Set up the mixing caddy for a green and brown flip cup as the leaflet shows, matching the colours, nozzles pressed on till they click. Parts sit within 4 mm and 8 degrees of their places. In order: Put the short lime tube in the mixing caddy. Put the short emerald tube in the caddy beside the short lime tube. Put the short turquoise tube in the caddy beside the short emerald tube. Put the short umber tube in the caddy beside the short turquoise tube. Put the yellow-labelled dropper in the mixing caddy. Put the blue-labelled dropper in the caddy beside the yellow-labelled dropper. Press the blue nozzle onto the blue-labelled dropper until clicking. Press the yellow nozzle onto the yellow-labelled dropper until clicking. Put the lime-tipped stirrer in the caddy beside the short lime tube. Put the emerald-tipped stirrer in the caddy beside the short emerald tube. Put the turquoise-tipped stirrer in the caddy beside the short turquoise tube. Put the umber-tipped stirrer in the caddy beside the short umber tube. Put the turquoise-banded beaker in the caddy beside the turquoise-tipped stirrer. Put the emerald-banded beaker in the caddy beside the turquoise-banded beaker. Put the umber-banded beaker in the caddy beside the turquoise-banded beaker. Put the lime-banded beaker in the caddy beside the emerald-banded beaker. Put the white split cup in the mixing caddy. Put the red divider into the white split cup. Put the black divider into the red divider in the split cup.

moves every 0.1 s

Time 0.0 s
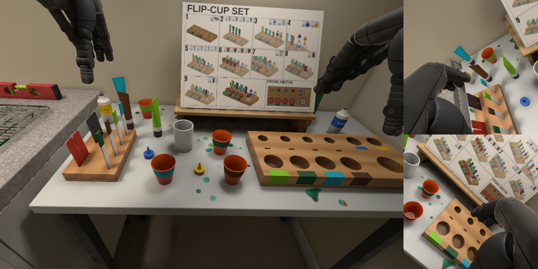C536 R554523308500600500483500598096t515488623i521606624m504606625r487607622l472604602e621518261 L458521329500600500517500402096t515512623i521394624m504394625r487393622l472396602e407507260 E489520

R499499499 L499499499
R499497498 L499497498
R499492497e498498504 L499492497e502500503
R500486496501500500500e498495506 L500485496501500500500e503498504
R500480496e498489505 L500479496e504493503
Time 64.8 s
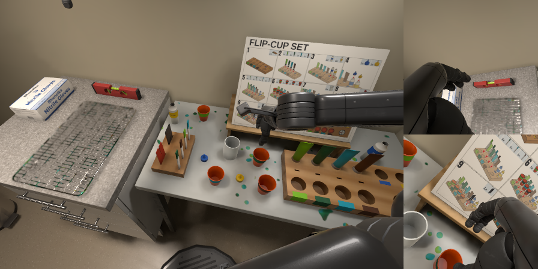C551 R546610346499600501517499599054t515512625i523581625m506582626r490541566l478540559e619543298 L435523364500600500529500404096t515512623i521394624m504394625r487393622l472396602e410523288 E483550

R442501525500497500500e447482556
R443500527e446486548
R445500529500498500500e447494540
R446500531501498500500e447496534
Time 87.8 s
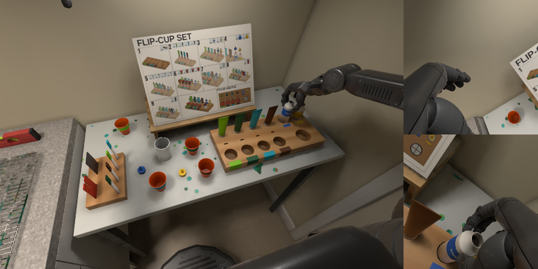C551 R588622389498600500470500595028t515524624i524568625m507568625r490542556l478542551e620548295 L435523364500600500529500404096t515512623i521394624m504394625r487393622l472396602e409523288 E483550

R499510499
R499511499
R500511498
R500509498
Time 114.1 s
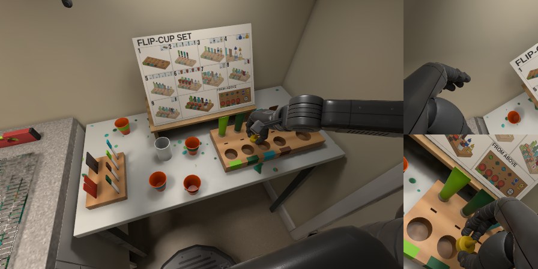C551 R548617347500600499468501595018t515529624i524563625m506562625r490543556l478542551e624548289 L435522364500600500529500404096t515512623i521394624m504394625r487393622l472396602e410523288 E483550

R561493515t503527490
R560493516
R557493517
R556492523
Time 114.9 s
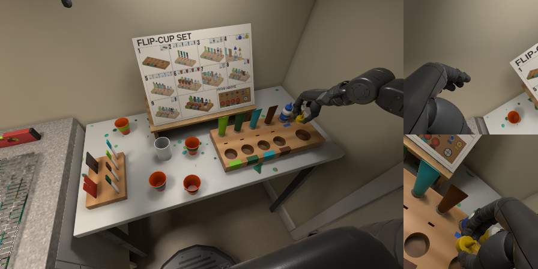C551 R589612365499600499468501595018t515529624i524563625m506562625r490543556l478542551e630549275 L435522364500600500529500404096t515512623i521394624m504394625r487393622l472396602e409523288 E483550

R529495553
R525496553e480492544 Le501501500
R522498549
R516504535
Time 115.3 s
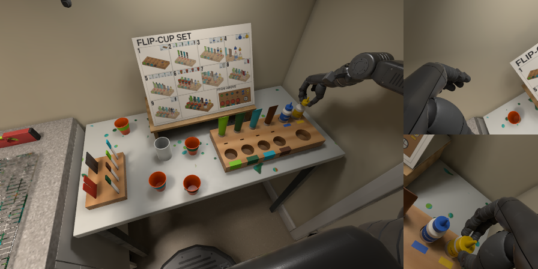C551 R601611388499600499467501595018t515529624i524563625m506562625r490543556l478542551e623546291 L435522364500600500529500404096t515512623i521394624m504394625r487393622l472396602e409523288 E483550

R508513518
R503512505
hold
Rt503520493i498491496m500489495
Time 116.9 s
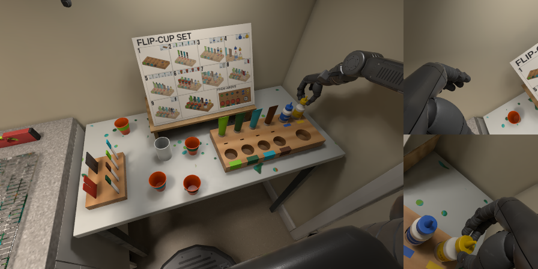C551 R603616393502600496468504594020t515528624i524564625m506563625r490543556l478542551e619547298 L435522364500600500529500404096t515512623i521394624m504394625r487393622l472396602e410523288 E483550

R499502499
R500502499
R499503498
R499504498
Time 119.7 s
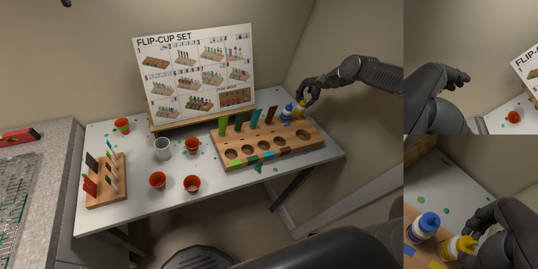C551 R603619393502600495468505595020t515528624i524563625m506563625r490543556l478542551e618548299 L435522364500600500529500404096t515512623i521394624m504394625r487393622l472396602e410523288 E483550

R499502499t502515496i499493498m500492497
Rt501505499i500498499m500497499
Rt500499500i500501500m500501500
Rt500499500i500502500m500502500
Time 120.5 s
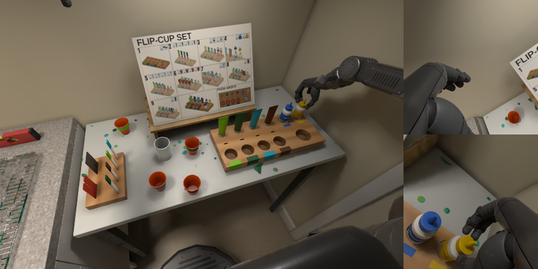C551 R603620393502600495468505595031t515523624i524569625m506569625r490542557l478541551e618548299 L435522364500600500529500404096t515512623i521394624m504394625r487393622l472396602e410523288 E483550

Rt500497500r500498506l501498505
Rl500499503
R499497498r500500503l501499505
R499491498r500500502l500499504
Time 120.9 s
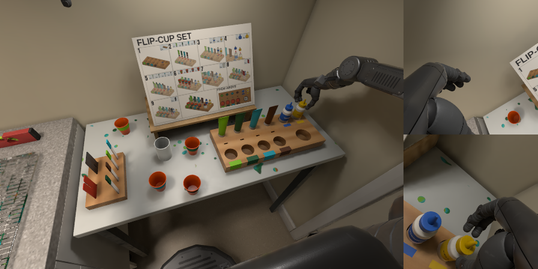C551 R603620393502600495468505595036t514521624i524572625m506572625r490540562l479539557e618548299 L435522364500600500529500404096t515512623i521394624m504394625r487393622l472396602e410523288 E483550

R499483499r500500502l501499504
R499475499r500500502
R500469498r500500502e503491497
R499465498r500500502e503491496
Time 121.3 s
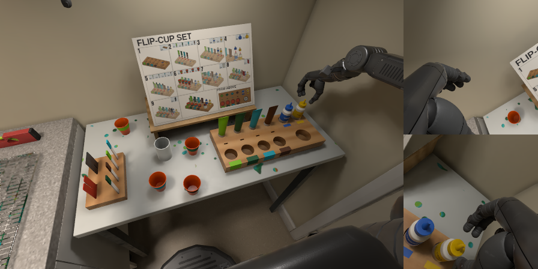C551 R603611393502600496468505595036t514521624i524572625m506572625r490540565l479539560e619547297 L435523364500600500529500404096t515512623i521394624m504394625r487393622l472396602e409523288 E483550

R499464499e501491497
R499470499e500495498
R500477499e500495499
R499487499
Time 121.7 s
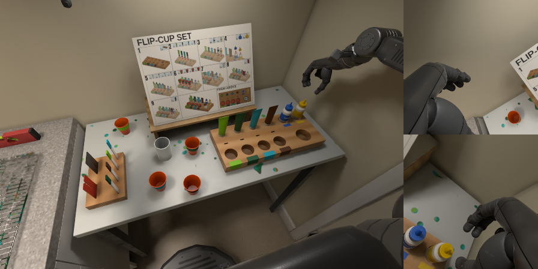C551 R603600393502600496468505595036t514521624i524572625m506572625r490540566l479539560e620544296 L435522364500600500529500404096t515512623i521394624m504394625r487393622l472396602e410523288 E483550

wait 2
R499499498
hold
Ri500502501m500499500
Rt500493501i498510502m500492496
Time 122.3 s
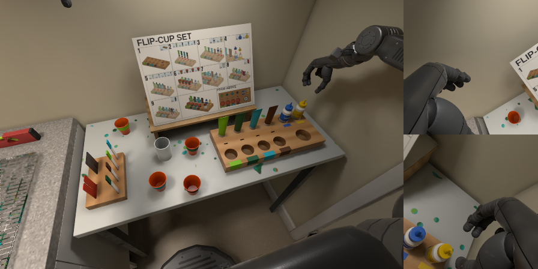C551 R603600393502600495468505595037t514520624i524574626m506572625r490540566l479539560e620543296 L435522364500600500529500404096t515512623i521394624m504394625r487393622l472396602e410523288 E483550

Rt500481502i496521502m499478479
Rt501472499i496527498m500473459
Rt501476497i495521496m501482461
Ri495512497
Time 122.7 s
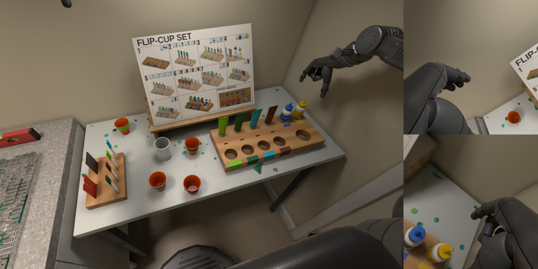C551 R603600393502600495468505595066t515491624i518603624m506543582r490540566l479539560e620543296 L435522364500600500529500404096t515512623i521394624m504394625r487393622l472396602e409523288 E483550

Rm500500489
hold
Rt500499500
hold
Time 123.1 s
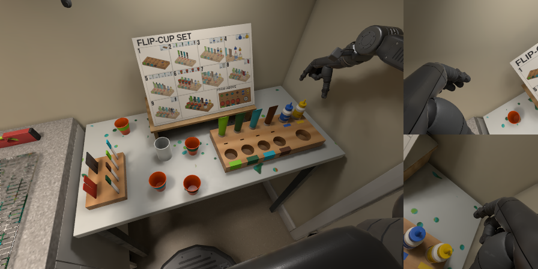C551 R603600393502600495468505595072t515488623i516606624m506544575r490540566l479539560e620543296 L435522364500600500529500404096t515512623i521394624m504394625r487393622l472396602e409523288 E483550

R499497499t500507502i500492502
R496491497500498500500t500512502i500486502
R490483496501496500500t500511501i500484501
R475484490501493500500t500511500i500488500
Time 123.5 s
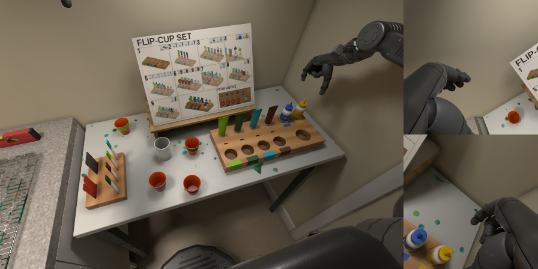C551 R601597393502600496465504593051t515500625i516589625m506544575r490540566l479539560e620543296 L435522364500600500529500404096t515512623i521394624m504394625r487393622l472396602e409523288 E483550

R460492485501490500500t499509500i499489500
R448499480500488501500t500510500i500488500
R444501479501487501500t500510500i500488500
R443502479501487501500t500509500i500488500e498498502
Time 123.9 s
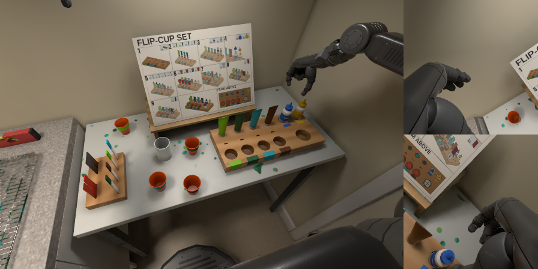C551 R582596386502600498450503587032t515512625i515575626m506543575r490540566l479539560e621543294 L435522364500600500529500404096t515512623i521394624m504394625r487393622l472396602e410523288 E483550

R443502479501487501500t500509500i500488500e497496504
R442502479500487501500t500509500i500494500
R442502479500488501500t500510500i500494500
R443502479500488501500t500511500
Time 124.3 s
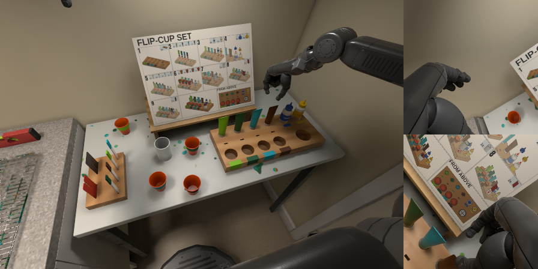C551 R559598378502600498436502577015t515524625i515565626m506543575r490540566l479539560e619542297 L435522364500600500529500404096t515512623i521394624m504394625r487393622l472396602e410523288 E483550

R444502479501487501500t501506498i501490498m500500499l500501499
R443501479501487502500t500502499i500499499m501500500l500501500e486494517
R443502479501487502500t500502500
R443502479500487501500
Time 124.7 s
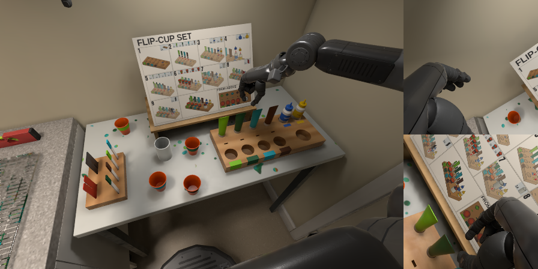C551 R538599371500600500424500565009t515529624i516563625m507543574r490540566l479540559e615540303 L435522364500600500529500404096t515512623i521394624m504394625r487393622l472396602e410523288 E483550

R443502478500487501500
R444502479500488501500m499500500e476494523
R444502479501488502500e472493524
R443502479501487501500
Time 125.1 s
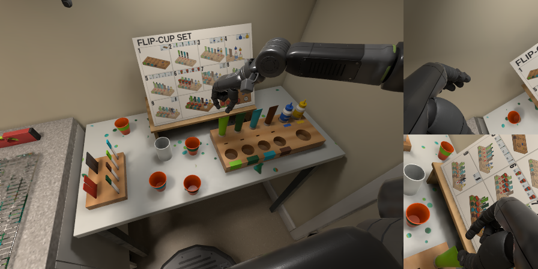C551 R516600363499600500414499551008t515530625i516563625m506543575r490540566l479540560e605538312 L435522364500600500529500404096t515512623i521394624m504394625r487393622l472396602e410523288 E483550

R444502479501487501500
R443502479500487501500
R444502479500488502500e461499523
R444502480500488502500e460498521
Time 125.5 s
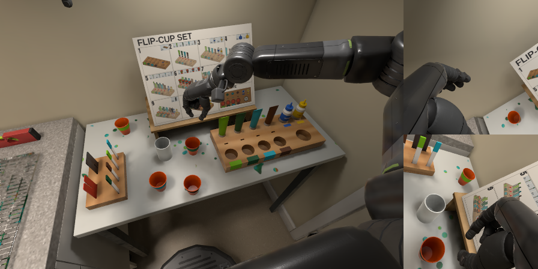C551 R494601355498600500407498535008t515530625i516563625m506543575r490540566l479540560e592537322 L436522364500600500529500404096t515512623i521394624m504394625r487393622l472396602e410523288 E483550

R444502479500488502500
R444502479500487501500
R443502479501487501500
R443502479501487501500e452504513
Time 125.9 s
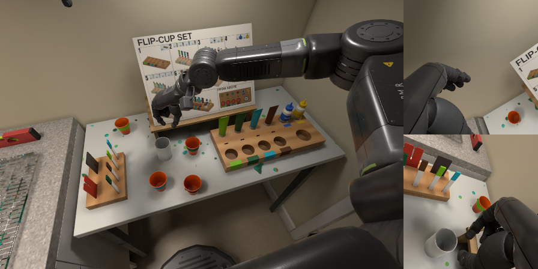C551 R472603348497600500402497519008t515530625i516563625m506543575r490540566l479540560e575538329 L436522364500600500529500404096t515512623i521394624m504394625r487393622l472396602e410523288 E483550

R443502479500488502500e450507511
R444502480500488502500e448508508
R445502480500488502500
R445502480500487502500
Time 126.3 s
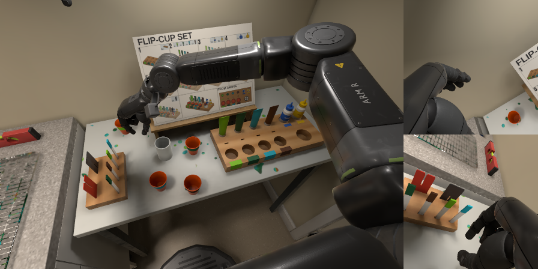C551 R450604340495600498400495502008t515530625i516563625m506543575r490540566l479540560e555541332 L436522364500600500529500404096t515512623i521394624m504394625r487393622l472396602e411523288 E483550

R444502479500487501500
R446503480500488501500e445515494
R450504481500489501500
R465507487501491502500
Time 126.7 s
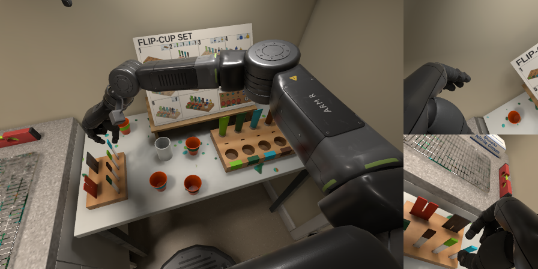C551 R430606333495600497401494486008t515530624i516563625m506543575r490540566l479540560e534547330 L436522364500600500529500404096t515512623i521394624m504394625r487393622l472396602e411523288 E483550

R481513492501494501500
R494510497500497501500
hold
hold
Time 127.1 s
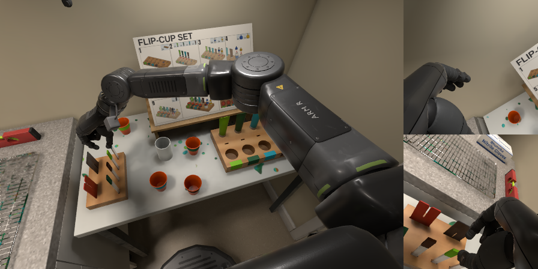C551 R426609332494600497402494482008t515530624i516563625m506543575r490540566l479540560e529552329 L436522364500600500529500404096t515512623i521394624m504394625r487393622l472396602e411523288 E483550

hold
hold
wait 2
R503499500
hold
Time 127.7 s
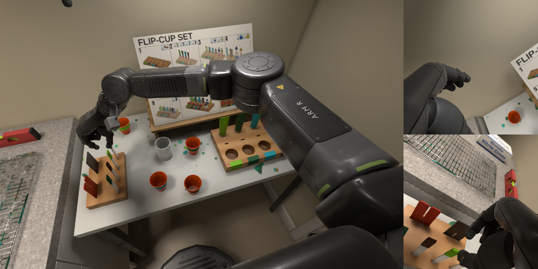C551 R427609332494600497402494482008t515530624i516563625m506543575r490540566l479540560e529552329 L436522364500600500529500404096t515512623i521394624m504394625r487393622l472396602e411523288 E483550

hold
R501499499
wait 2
R500505499501500500500
R500511499
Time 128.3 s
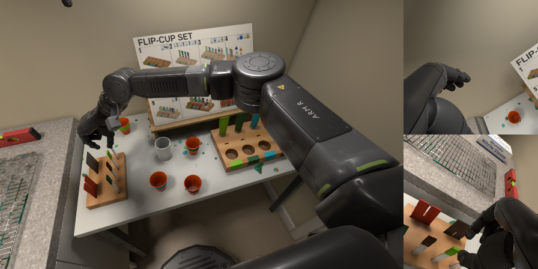C551 R427610332494600497402494482008t515530624i516563625m506543575r490540566l479540560e529552329 L436522364500600500529500404096t515512623i521394624m504394625r487393622l472396602e411523288 E483550

R500518499501499500500
R501519499501499501500
R501519499
R502514500e498506499
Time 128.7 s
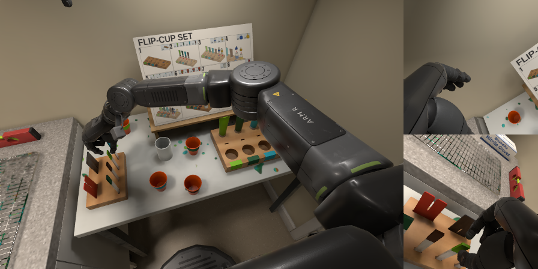C551 R427617332494600498402493481008t515530624i516563625m506543575r490540566l479540560e529557328 L436522364500600500529500404096t515512623i521394624m504394625r487393622l472396602e411523288 E483550

R501507499e498502499
R501501499
hold
Rt500503500i500500501
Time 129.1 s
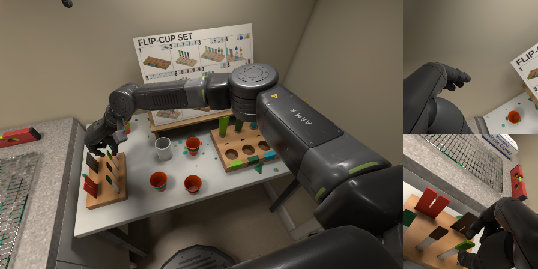C551 R427620332493600498402493481008t515530625i516563625m506543575r490540566l479540560e528557328 L436522364500600500529500404096t515512623i521394624m504394625r487393622l472396602e411523288 E483550

Rt500505500i500497501
Rt500505500i500496500
Rt499505500i500494500
Rt499505500i500494500
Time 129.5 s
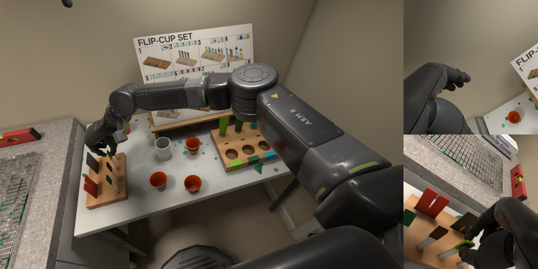C551 R427620332493600498402493481000t515536625i516559626m506543574r490540566l479540560e528557328 L436523364500600500529500404096t515512623i521394624m504394625r487393622l472396602e411523288 E483550

Rt500505500i501494500
Rt500505500i501493500
Rt500502499i500497499
Rt501506497i501493497m500500499r500500499l500500499
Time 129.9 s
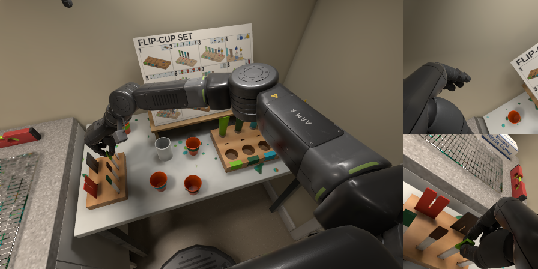C551 R427620332493600498402493481000t515539625i516555626m506543574r490540566l479540560e528557328 L436522364500600500529500404096t515512623i521394624m504394625r487393622l472396602e411523288 E483550

Rt502510496i502490496m501500497r500500497l500500497
Rt502512496i502489496
Rt501511496m500500497r500500497l501501497
R501498499m500500497r500500497
R501490499m500500497r500500497l501501498
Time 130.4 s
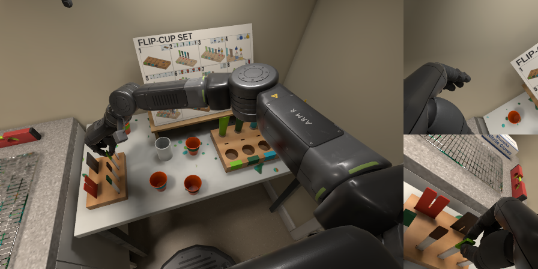C551 R427620332493600498402493481000t515540624i517554625m506544570r490540562l479540556e528557328 L436522364500600500529500404096t515512623i521394624m504394625r487393622l472396602e411523288 E483550

R501481499500501500500m500500497r500500497l500500498
R502471499500504500500
R506469499500508500500m500500497r500501497l500500498
R522476500500513500500e524466507
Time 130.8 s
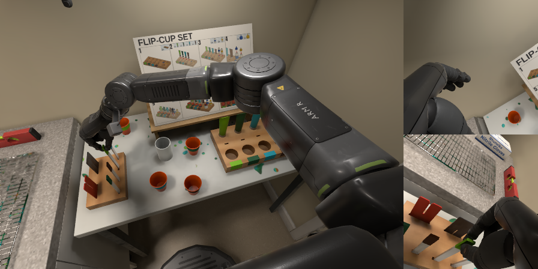C551 R427611332493600499401493486000t515540624i517554625m506544567r490540559l479541553e530551329 L436523364500600500529500404096t515512623i521394624m504394625r487393622l472396602e411523288 E483550

R540486500500518500500m500500497l500501498e539461508
R552493500500521500500r499501499e546462506
R554495498500522500500
R554497498499522500500m500501498r500501499
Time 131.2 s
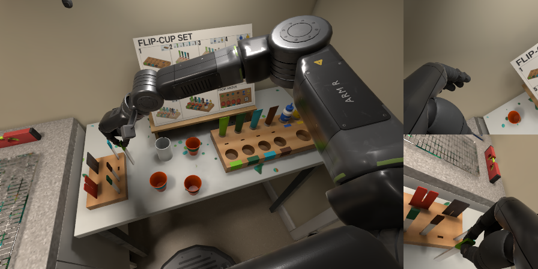C551 R442607333493600501401493508000t515540624i517554625m506544564r490541557l478542551e546537331 L436523364500600500529500404096t515512623i521394624m504394625r487393622l472396602e411523288 E483550

R552497499499522500500
R552497501499522499500
R552497503500521499500r499501499
R552496506500522499500
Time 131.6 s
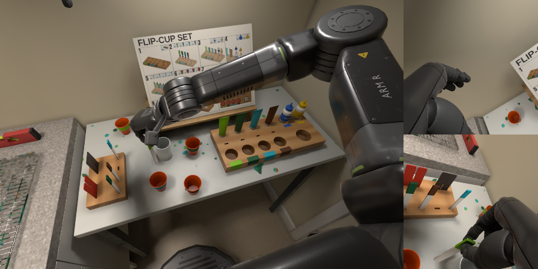C551 R465606333494600503408493539000t515540624i517554625m506545563r490542556l478542551e565534331 L436523364500600500529500404096t515512623i521394624m504394625r487393622l472396602e410523288 E483550

R552497508500522500500e545504491
R550497511500522500500e541501489
R549497513500521499500
R549498516500521499500
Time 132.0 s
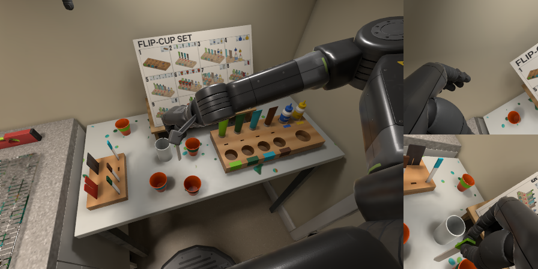C551 R484606338494600504424493564000t515540624i517554625m506545563r489542556l478542551e581537326 L435523364500600500529500404096t515512623i521394624m504394625r487393622l472396602e410524288 E483550

R548496518500521499500
R548497520500522499500e533502483
R546496521500522499500e530499483
R545497523500522499500e528500483
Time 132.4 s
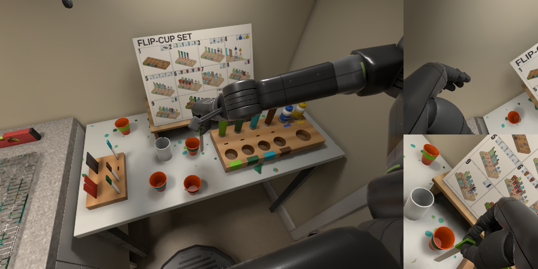C551 R503604345496600506446493584000t515540624i517554625m506545563r489542556l478542551e595537320 L435522364500600500529500404096t515512623i521394624m504394625r487393622l472396602e410523288 E483550

R545496523500521499500e525502483
R545498523500521499500e522505484
R542500522500520500500e519503485
R529508515500517500500e510507493
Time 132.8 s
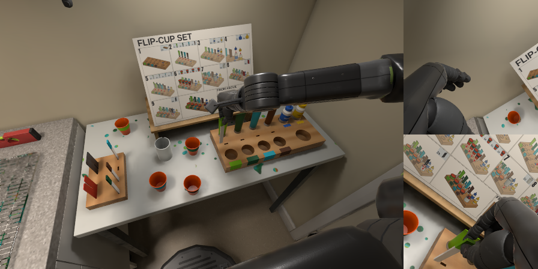C551 R521604355498600506471493596000t515540624i517554625m506545563r489542556l478542551e605538313 L435522364500600500529500404096t515512623i521394624m504394625r487393622l472396602e410523288 E483550

R516514508500512499500e502507500
R505511502500507499500
hold
hold
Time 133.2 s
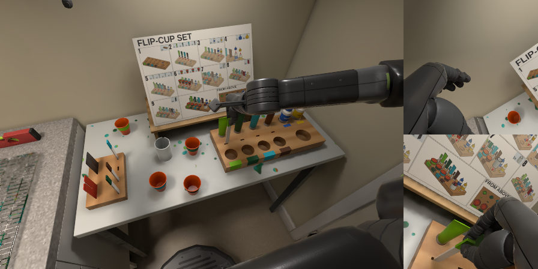C551 R525608357499600506483494598000t515540624i517554625m506545563r489542556l478542551e605540313 L435523364500600500529500404096t515512623i521394624m504394625r487393622l472396602e410523288 E483550

hold
hold
hold
hold
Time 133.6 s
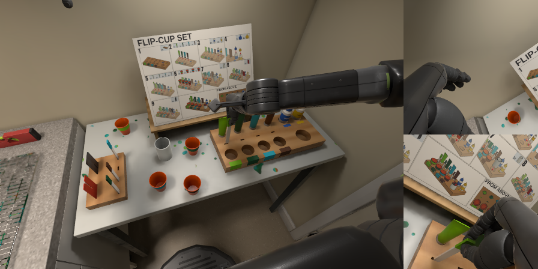C551 R525608357499600506483494598000t515540624i517554625m506545563r489542556l478542551e605540313 L435523364500600500529500404096t515512623i521394624m504394625r487393622l472396602e410523288 E483550

R498499498
R497499498
Rt503510497r500501500
hold
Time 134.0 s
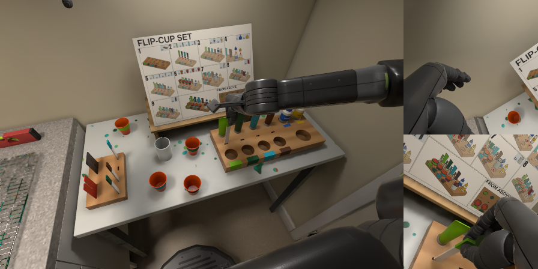C551 R525608357499600506483494598000t515540624i517554625m506545563r490543556l478542551e604540313 L435523364500600500529500404096t515512623i521394624m504394625r487393622l472396602e410523288 E483550

hold
R501501498503500501500
R502503497505501501500
R502505497505501501500
